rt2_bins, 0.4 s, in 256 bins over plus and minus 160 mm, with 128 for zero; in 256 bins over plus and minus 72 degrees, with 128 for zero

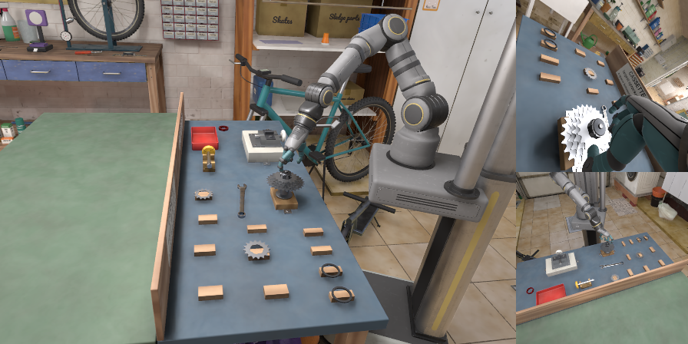R 405 230 910, 1 -1 -100, 45 89 -1, 39, tips 12 10 91, 11 87 91, 6 37 63. Base. Camera 278 1112 1377, 22 -85 -48, -96 -28 6

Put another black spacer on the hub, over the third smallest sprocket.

0 95 189 126 128 129 136 159 128 128 128 130 115 128 128 128 128 128 128 128
